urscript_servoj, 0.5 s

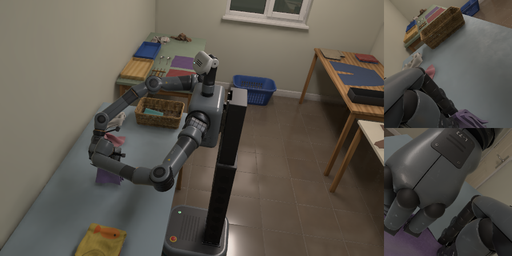R joints 98 5 -121 44 -7 40 109, 563 231 967, 0 0 -100, 1 100 0, 0, tips 17 32 123, 24 48 124, 6 48 125, -13 47 121. L joints 22 70 -30 96 -72 70 107, 470 229 963, -1 -1 -100, -7 100 -1, 3, tips 16 -32 124, 24 -50 125, 6 -53 125, -13 -48 121. Torso joints 712. Base. Camera -18 1423 2098, 7 -82 -57, -98 -15 9
servoj([1.7103, 0.0800, -2.1148, 0.7747, -0.1178, 0.6915, 1.8982]) # right
rq_move(255) # right
set_thumb([0.017, 0.032, 0.123]) # right
set_index([0.024, 0.048, 0.124]) # right
set_middle([0.006, 0.048, 0.125]) # right
set_ring([-0.013, 0.047, 0.121]) # right
servoj([0.3794, 1.2252, -0.5264, 1.6743, -1.2566, 1.2180, 1.8725]) # left
rq_move(247) # left
set_thumb([0.016, -0.032, 0.124]) # left
set_index([0.024, -0.050, 0.125]) # left
set_middle([0.006, -0.053, 0.125]) # left
set_ring([-0.013, -0.048, 0.121]) # left
set_torso([0.712])
set_base([0.000, 0.000, 0.0000])

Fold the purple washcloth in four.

servoj([1.6688, 0.1475, -2.0878, 0.8676, -0.1345, 0.6160, 1.8619]) # right
set_thumb([0.021, 0.062, 0.111]) # right
set_index([0.022, 0.031, 0.116]) # right
set_middle([0.006, 0.038, 0.120]) # right
set_ring([-0.012, 0.048, 0.120]) # right
servoj([0.4052, 1.1887, -0.5755, 1.6814, -1.3178, 1.1954, 1.8929]) # left
rq_move(255) # left
set_thumb([0.021, -0.067, 0.110]) # left
set_index([0.022, -0.032, 0.116]) # left
set_middle([0.006, -0.042, 0.120]) # left
set_base([0.000, 0.000, 0.0001])
